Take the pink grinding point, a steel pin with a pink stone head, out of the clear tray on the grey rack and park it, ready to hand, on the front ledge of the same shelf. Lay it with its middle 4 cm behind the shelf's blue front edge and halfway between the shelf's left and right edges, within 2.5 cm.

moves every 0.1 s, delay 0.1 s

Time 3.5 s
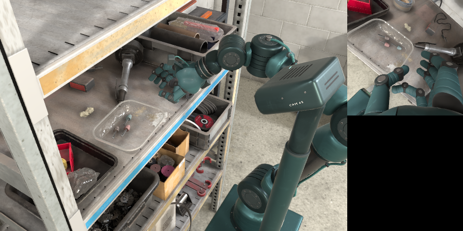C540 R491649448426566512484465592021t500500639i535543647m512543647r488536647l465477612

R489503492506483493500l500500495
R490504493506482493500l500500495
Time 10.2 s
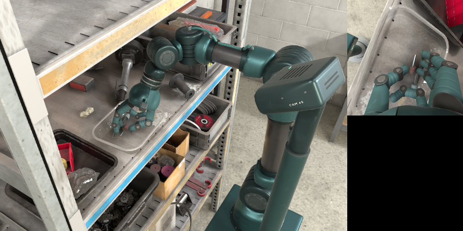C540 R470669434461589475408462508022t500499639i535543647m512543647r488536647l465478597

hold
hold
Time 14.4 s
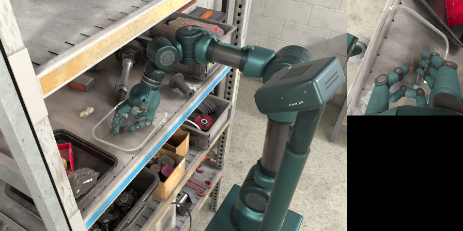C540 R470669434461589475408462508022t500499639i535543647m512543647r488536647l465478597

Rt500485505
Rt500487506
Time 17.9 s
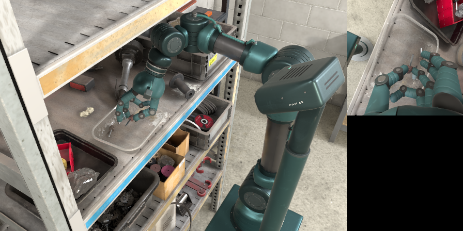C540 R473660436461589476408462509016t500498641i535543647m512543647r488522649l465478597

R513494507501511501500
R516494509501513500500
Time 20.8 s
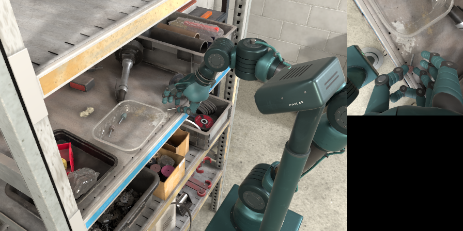C540 R506669456458589516453463580019t500499641i535543647m512543647r488530650l465478597

Rt500499500r500502500
hold
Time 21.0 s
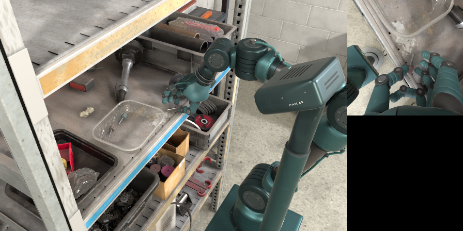C540 R506669456458589516453463580020t500499640i535543647m512543647r488532649l465478597

Rr500499499
Rr500500498
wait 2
R500493499t500476504i500481500m500481500r500492499l500530543
R501485498t500474504i500484500m500484500r500495499l500549549
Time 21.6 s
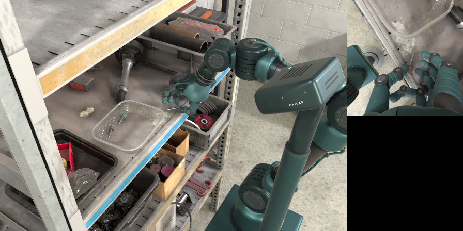C540 R506669456458589516453463580021t500498641i535543647m512543647r488532647l465478598

R503474498502500501500t500473503i500490499m500490499r500499499l500551541
R504465498503500502500t500477501i500503500m500503500r500506500l500536515
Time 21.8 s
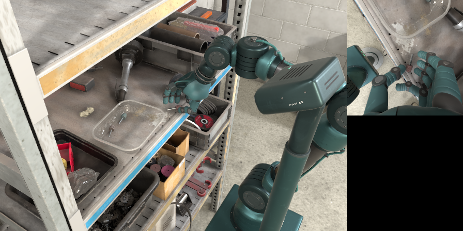C540 R507665456458589516453463580027t500483644i535529647m512529647r488527647l465506639

R505461496503500502500t500480500i500509500m500509500r500510500l500522504
R506463496503500501500t500482500i500511500m500511500r500512500l500516501
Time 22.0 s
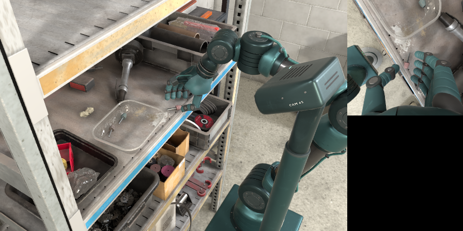C540 R508657455456588518453460579041t500472645i535531647m512531647r488531647l465528646

R506467496503500501500t500484500i500512500m500512500r500512500l500514501
R505471497503500502500t500485500i500512500m500512500r500512500l500513500
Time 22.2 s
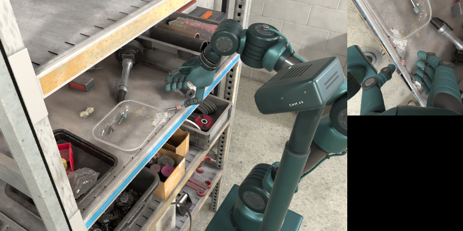C540 R509652455456587520454459578053t500465645i535536647m512536647r488536647l465535647

R504479498
R503487498
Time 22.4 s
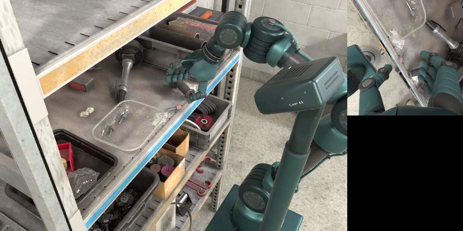C540 R510644454454586522454456577071t500456645i535545647m512545647r488544647l465544647

R501494499500500500500
hold
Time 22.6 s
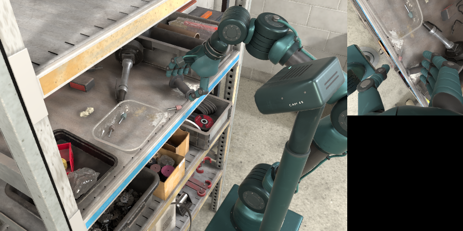C540 R510642454454586523455456577077t500452645i535547647m512547647r488547647l465547647

R500500500
R500500500
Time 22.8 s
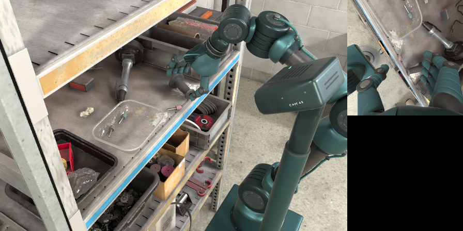C540 R510642454454586523454456577078t500451645i535548647m512548647r488547647l465547647

hold
hold
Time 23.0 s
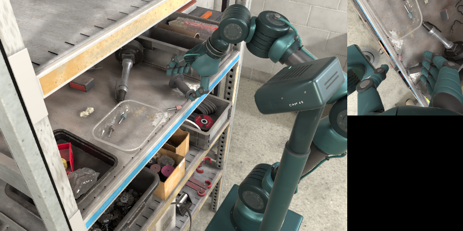C540 R510642454454586523454456577078t500451645i535548647m512548647r488547647l465547647

hold
hold
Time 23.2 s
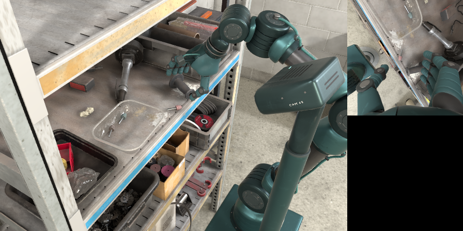C540 R510642454454586523455456577079t500450645i535548647m512548647r488547647l465547647

hold
hold
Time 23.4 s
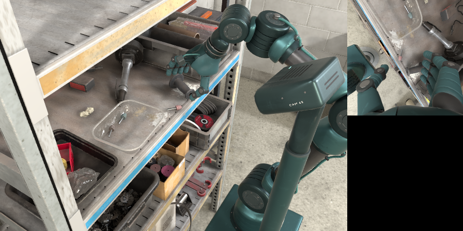C540 R510642454454586523454456577079t500450645i535548647m512548647r488547647l465547647

hold
hold
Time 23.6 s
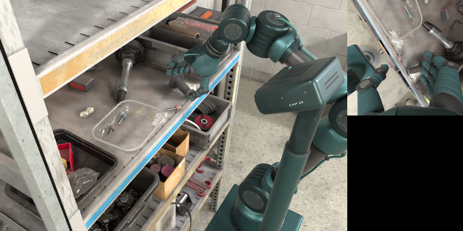C540 R510642454454586523454456577079t500450645i535548647m512548647r488547647l465547647

hold
hold
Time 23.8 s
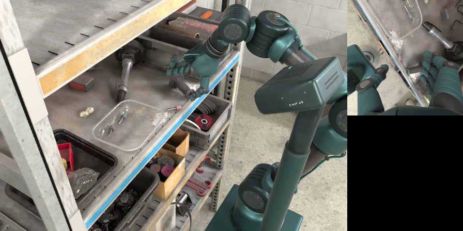C540 R510642454454586523454456577079t500450645i535548647m512548647r488547647l465547647

done
